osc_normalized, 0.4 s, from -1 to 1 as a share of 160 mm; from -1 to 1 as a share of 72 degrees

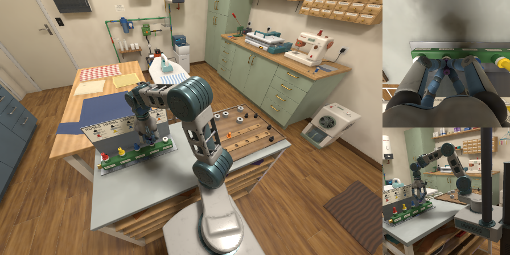R 542 145 120, 0 0 -100, 69 72 0, 11, tips 0 -14 157, 16 0 157, 0 15 158, -14 0 157. Base. Head -23 46. Camera 15 132 704, 64 -27 -72, -39 -92 0

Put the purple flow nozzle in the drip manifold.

[0.003, -0.001, -0.055, 0.000, 0.000, 0.000, 1.00, 0.000, 0.008, -0.002, -0.008, 0.000, -0.004, 0.000, -0.010, -0.005, 0.016, 0.000, -0.006, 0.000, 0.000, 0.000, 0.000, 0.000]
